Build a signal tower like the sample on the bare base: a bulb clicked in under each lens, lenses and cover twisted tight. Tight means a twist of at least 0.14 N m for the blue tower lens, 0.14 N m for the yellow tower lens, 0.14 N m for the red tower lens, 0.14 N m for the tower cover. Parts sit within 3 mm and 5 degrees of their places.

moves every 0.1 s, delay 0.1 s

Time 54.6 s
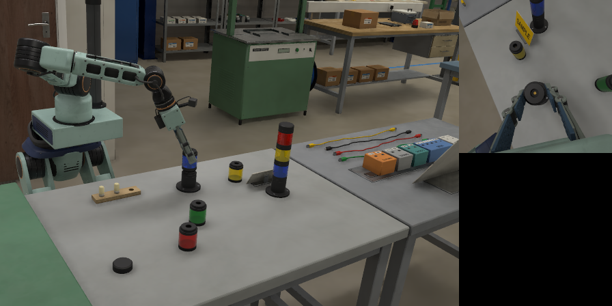C523 R475668640540591513530500405048e361591620

R500505501
R500505500
R500506500
hold
hold
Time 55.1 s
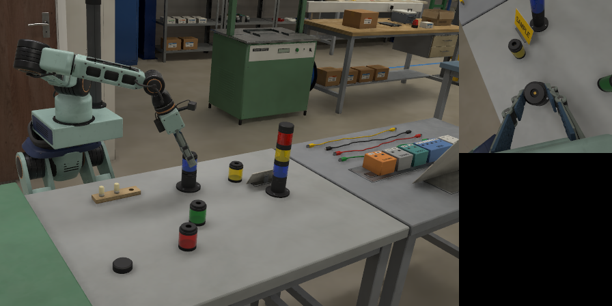C523 R476670640541590513530500405048e361592619

R499502501500506501500e501495502
R499501501500512501500
R500502502500516501500
R500502502500518501500
R500502502501519501500e508476514
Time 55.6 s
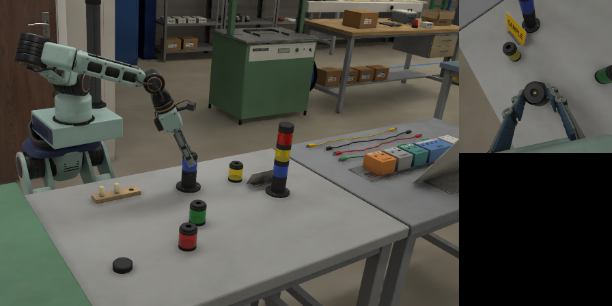C523 R476670641543590503508499400048e362584624

R499502502501520501500
R500502503501520501500
R500502503501519501500e514479516
R500502503502519501500
R500503503502519501500
